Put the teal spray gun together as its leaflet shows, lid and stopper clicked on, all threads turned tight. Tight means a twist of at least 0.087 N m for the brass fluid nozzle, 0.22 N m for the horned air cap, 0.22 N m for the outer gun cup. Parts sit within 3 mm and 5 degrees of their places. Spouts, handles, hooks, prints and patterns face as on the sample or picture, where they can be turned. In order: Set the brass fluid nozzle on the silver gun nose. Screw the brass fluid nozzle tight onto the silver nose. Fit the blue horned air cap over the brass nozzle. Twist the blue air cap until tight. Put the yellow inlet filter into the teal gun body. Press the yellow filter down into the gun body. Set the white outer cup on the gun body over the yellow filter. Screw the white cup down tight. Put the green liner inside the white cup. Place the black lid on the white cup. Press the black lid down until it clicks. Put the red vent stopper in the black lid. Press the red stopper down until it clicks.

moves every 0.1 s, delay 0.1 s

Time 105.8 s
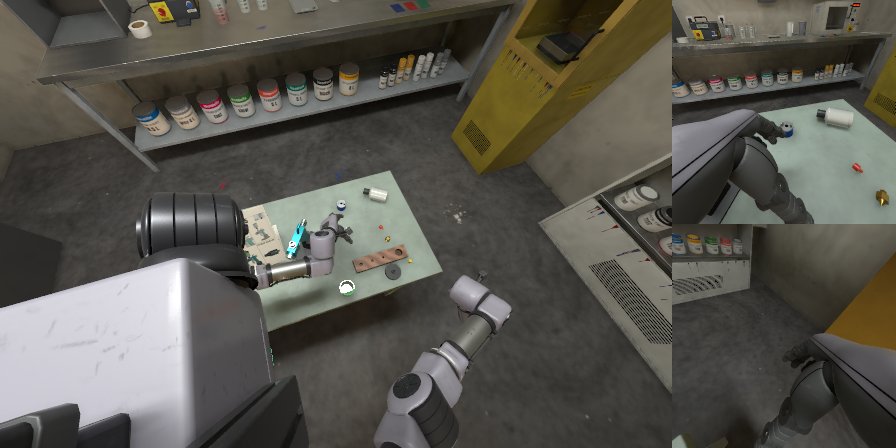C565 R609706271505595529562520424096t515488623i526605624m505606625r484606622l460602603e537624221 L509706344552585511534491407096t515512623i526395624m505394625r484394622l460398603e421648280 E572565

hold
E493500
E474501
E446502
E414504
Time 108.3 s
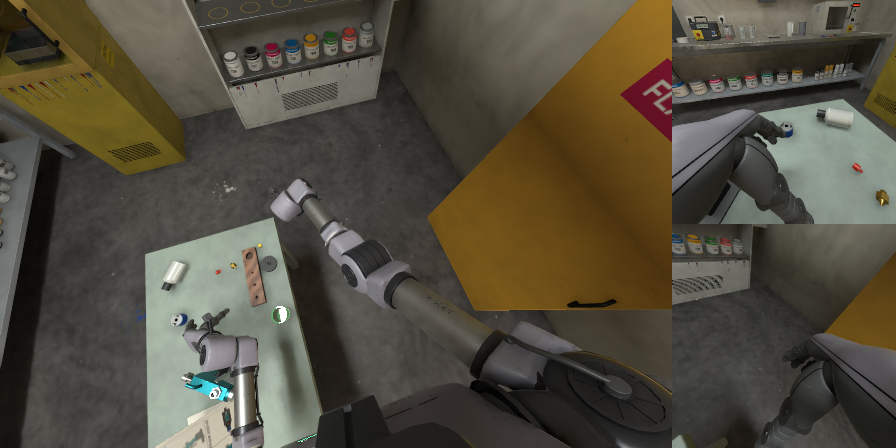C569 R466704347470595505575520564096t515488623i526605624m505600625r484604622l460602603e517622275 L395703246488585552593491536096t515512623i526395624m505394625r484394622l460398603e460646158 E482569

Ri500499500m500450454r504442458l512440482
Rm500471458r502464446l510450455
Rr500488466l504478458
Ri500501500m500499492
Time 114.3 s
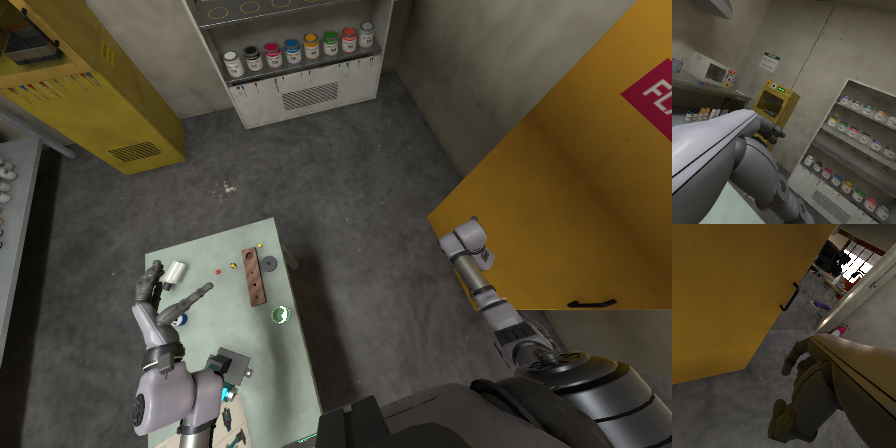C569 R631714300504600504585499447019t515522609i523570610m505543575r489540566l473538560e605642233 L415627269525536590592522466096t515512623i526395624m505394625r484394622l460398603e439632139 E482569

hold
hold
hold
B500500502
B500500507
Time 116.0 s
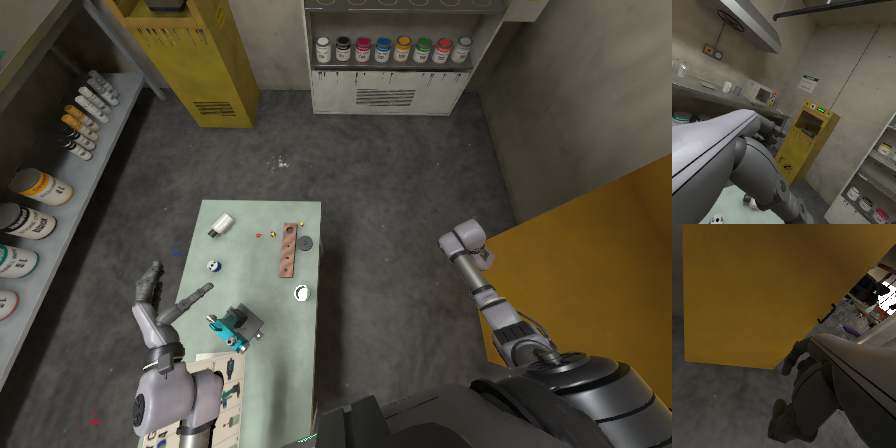C568 R630715304504600504588499452019t515522609i523570610m505543575r489540566l473538560e607642236 L416628262521536591593522471096t515512623i526395624m505394625r484394622l460398603e445633134 E482569

B499501573
B499501575
B499502580
B499502583
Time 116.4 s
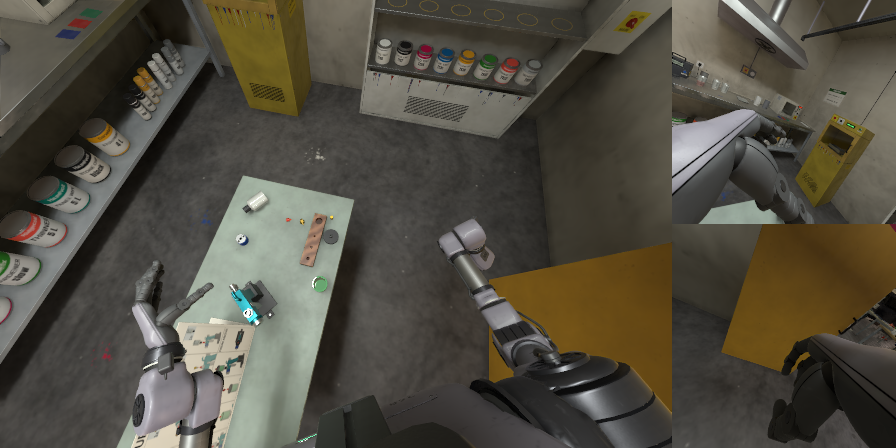C569 R623713303504600504588499453019t515522609i523570610m505543575r489540566l473538560e600641235 L409626259520536591593522472096t515512623i526395624m505394625r484394622l460398603e440631131 E482569

B499501583
R501500500 B499501585
B499501585
B499501583
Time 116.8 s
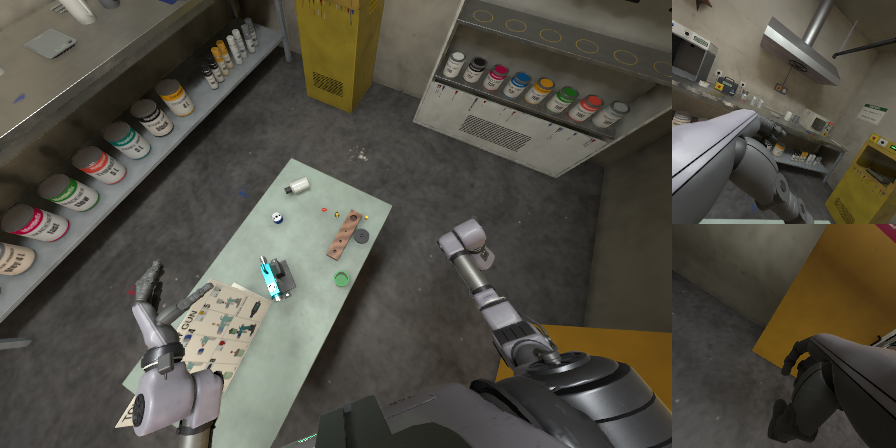C569 R624714303504600504588498452019t515522609i523570610m505543575r489540566l473538560e601641235 L410626260520536591593522471096t515512623i526395624m505394625r484394622l460398603e440631131 E482569

B499501584
B499502582
L500500500 B499502582
B499501580
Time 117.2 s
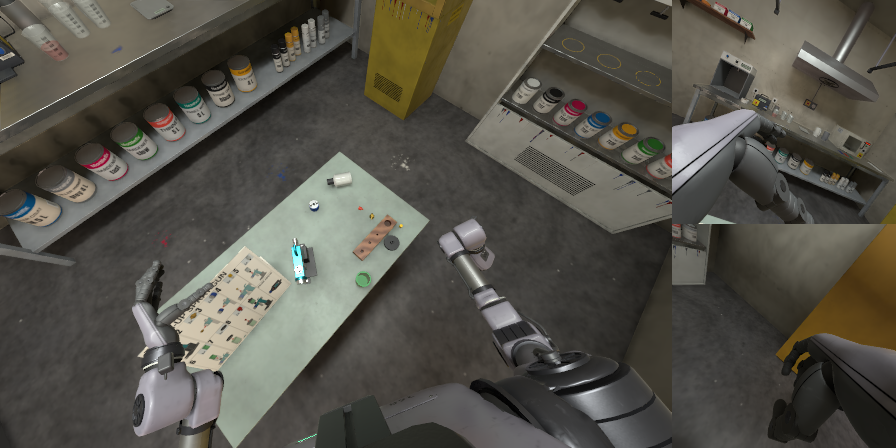C568 R619713311503600504590499457019t515522609i523570610m505543575r489540566l473538560e602641239 L408626256515536592595522476096t515512623i526395624m505394625r484394622l460398603e443631131 E482569

B499501578
B499501576
B499501572
B499501567
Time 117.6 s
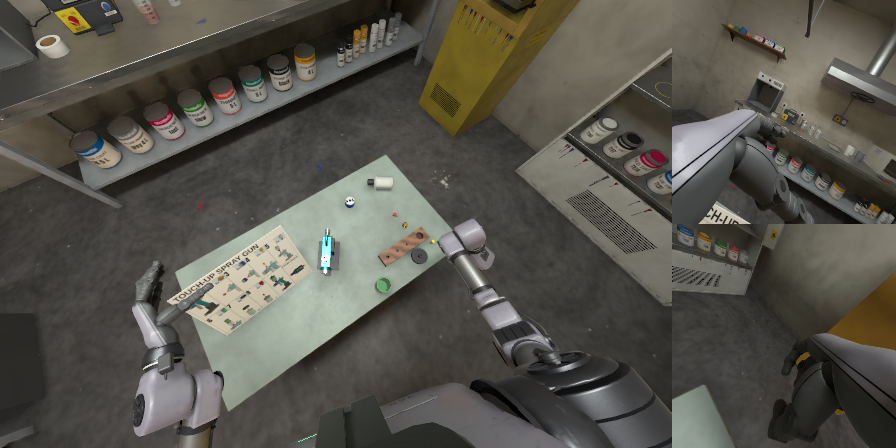C569 R623714305504600504588499453019t515522609i523570610m505543575r489540566l473538560e601641237 L410626260519536591594522472096t515512623i526395624m505394625r484394622l460398603e441631131 E482569

B499501563
B499501561
B499501556
B500501549
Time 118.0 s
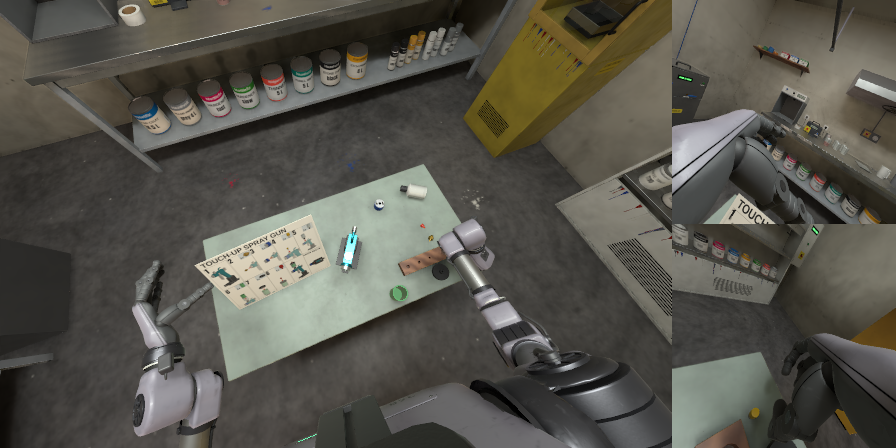C569 R627715301504600504587499451019t515522609i523570610m505543575r489540566l473538560e603643234 L413628262522536591593522469096t515512623i526395624m505394625r484394622l460398603e441633133 E482569

B500501544
B500501540
B499500534
B499500528
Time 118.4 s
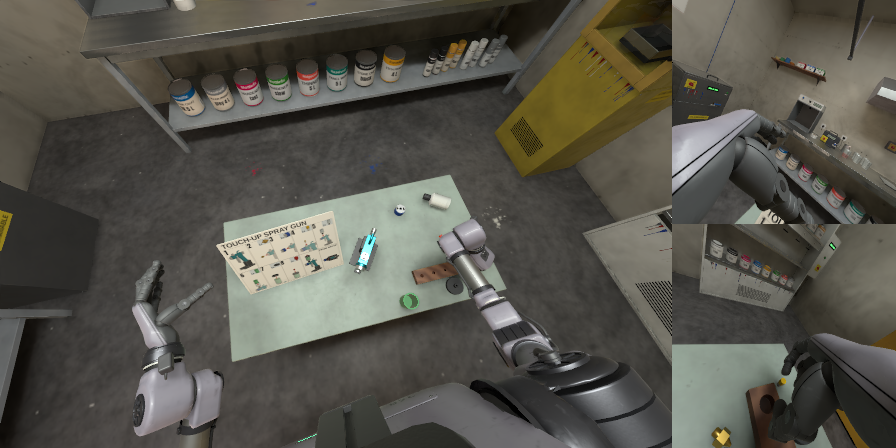C569 R629714301504600504586499449019t515522609i523570610m505543575r489540566l473538560e605641232 L414626265523536591592522468096t515512623i526395624m505394625r484394622l460398603e439631136 E482569

B500500522
B500500515
B500500509
hold
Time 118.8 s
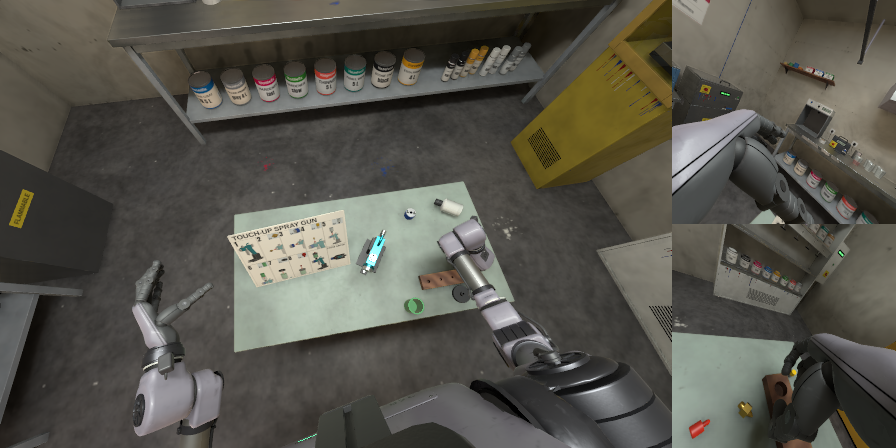C570 R636714290504600504584499446019t515522609i523570610m505543575r489540566l473538560e609641223 L420627261526536590591522465096t515512623i526395624m505394625r484394622l460398603e441632131 E482569

hold
R500500500
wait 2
R500501500
R500507501
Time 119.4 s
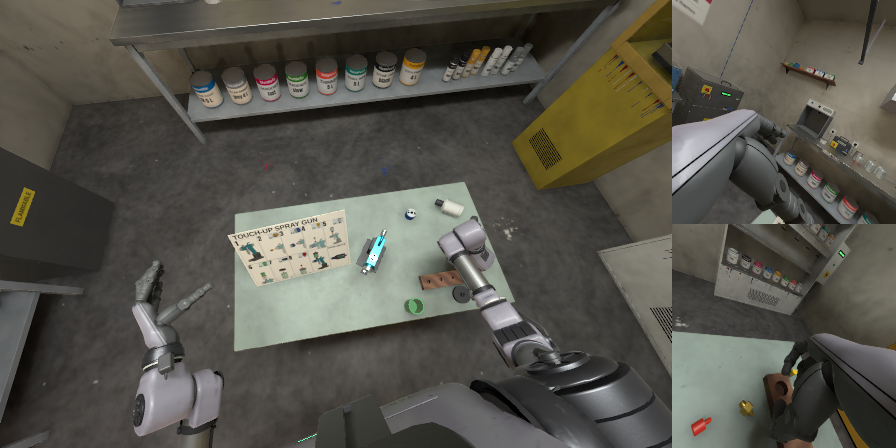C569 R631714298504600504585499448019t515522609i523570610m505543575r489540566l473538560e604641232 L415627267525536590592522466096t515512623i526395624m505394625r484394622l460398603e438632138 E482569

R499514503499501500500
R498521504498502500500
R498526506498502500500
R498529506498502501500
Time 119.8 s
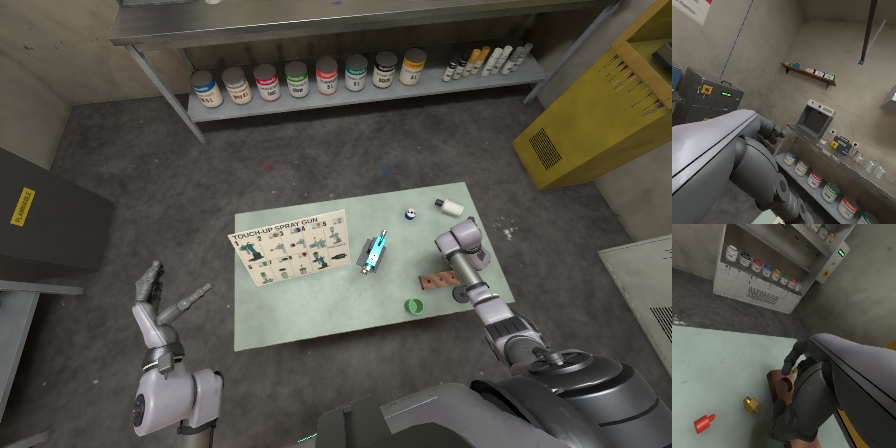C569 R630721300504600502584498446019t515522609i523570610m505543575r489540566l473538560e597644238 L415627267525536590592522466096t515512623i526395624m505394625r484394622l460398603e438632138 E482569

R499529506498502500500
R499527504498502500500
R499523502
R501518500
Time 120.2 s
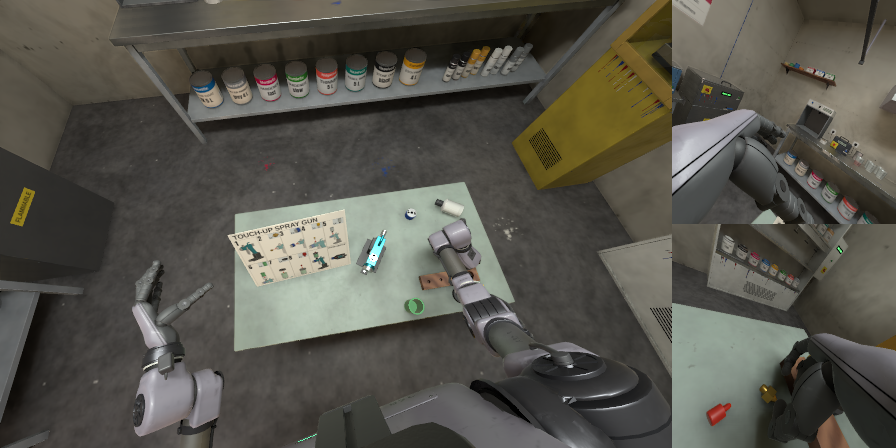C569 R629733302503600498583497444019t515522609i523570610m505543575r489540566l473538560e589645249 L415626267525536590592522466096t515512623i526395624m505394625r484394622l460398603e438632138 E482569

R501515499
R500511500
R500506500
R501502500
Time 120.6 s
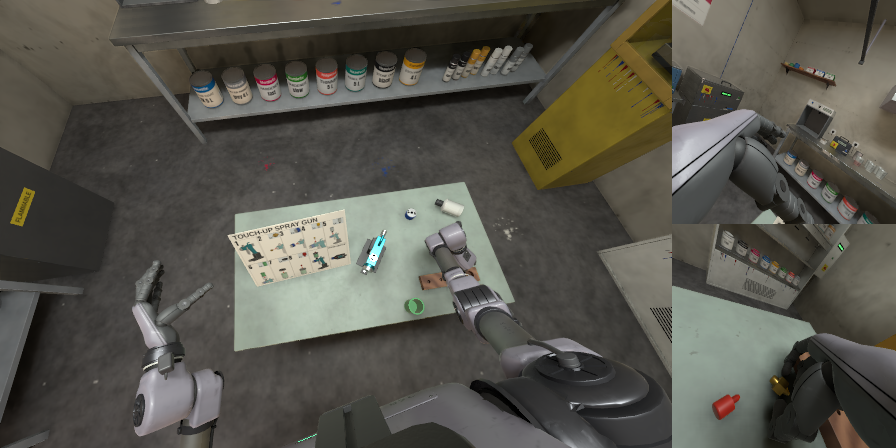C569 R630739302503600498583497444019t515522609i523570610m505543575r489540566l473538560e585645253 L415627267525536590592522466096t515512623i526395624m505394625r484394622l460398603e438632138 E482569

R500501500
hold
R500500500
hold
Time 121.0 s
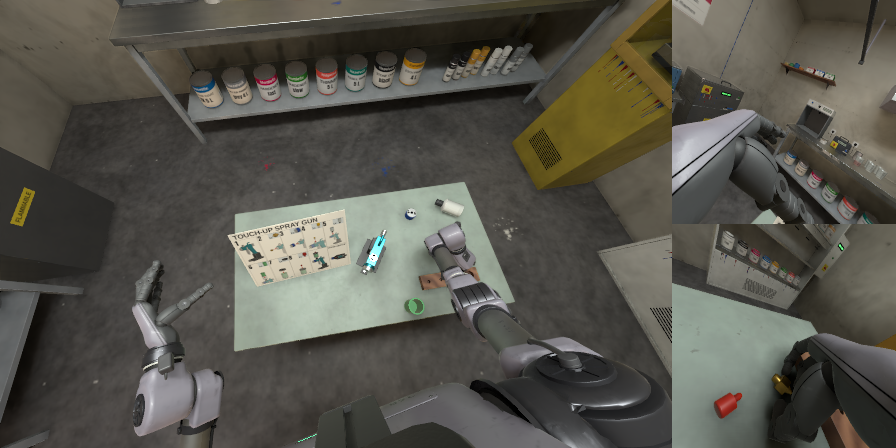C569 R630740301503600499583497444019t515522609i523570610m505543575r489540566l473538560e585644254 L415627267525536590592522466096t515512623i526395624m505394625r484394622l460398603e438632138 E482569

hold
hold
R501500500
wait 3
Rt500504500i500496500
Rt500505500i499495500
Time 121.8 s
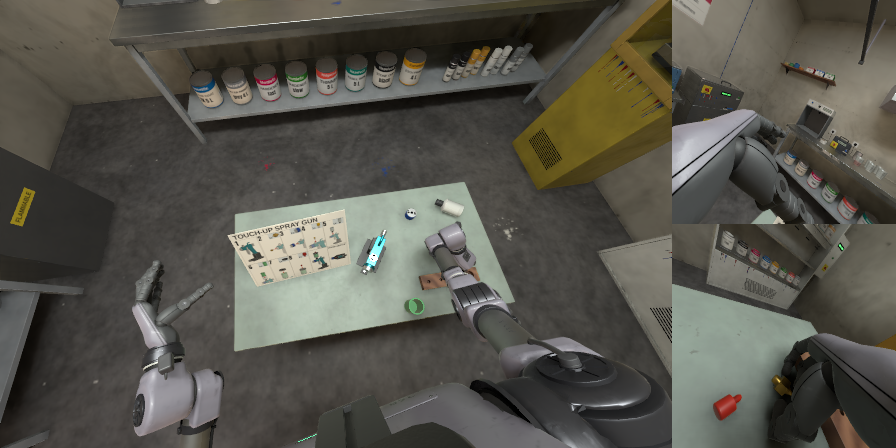C569 R630740301503600499583497444018t515523609i523569610m505543575r489540566l473538560e585644254 L415627267525536590592522466096t515512623i526395624m505394625r484394622l460398603e438632138 E482569

Ri499495500
Ri499495500
Ri499495500
Rt500502500i500495500
